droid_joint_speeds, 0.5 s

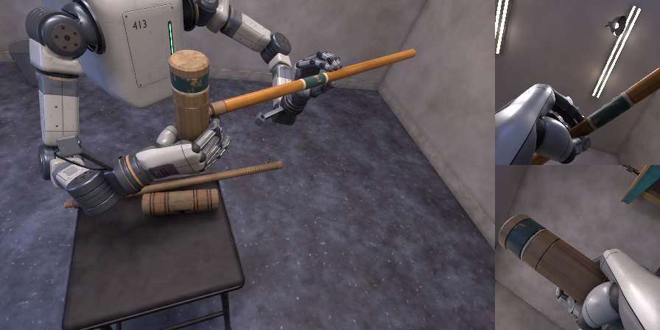R joints 9 24 9 110 121 -62 28, 397 -103 966, -28 92 27, 96 24 16, 3, tips 16 37 120, 20 62 123, 4 48 122, -13 55 121, -28 85 110. L joints 49 51 -77 97 -108 -84 148, 491 157 995, 83 -25 50, 49 -10 -86, 16, tips 15 -30 124, 20 -61 126, 4 -61 126, -12 -61 122, -27 -58 110. Torso joints 404. Camera 671 -355 1245, -38 56 -73, 75 66 12

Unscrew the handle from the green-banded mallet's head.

[0.00, 0.00, 0.00, 0.00, 0.00, 0.00, 0.00, 1.00, 0.000, 0.000, 0.000, 0.000, 0.000, 0.000, 0.000, 0.000, 0.000, 0.000, 0.000, 0.000, 0.000, 0.000, 0.000, 0.01, 0.48, 0.07, 0.72, 0.67, 0.64, -0.39, 0.98, 0.000, 0.000, 0.000, 0.000, 0.000, 0.000, 0.000, 0.000, 0.000, 0.000, 0.000, 0.000, 0.000, 0.000, 0.000, 0.000]
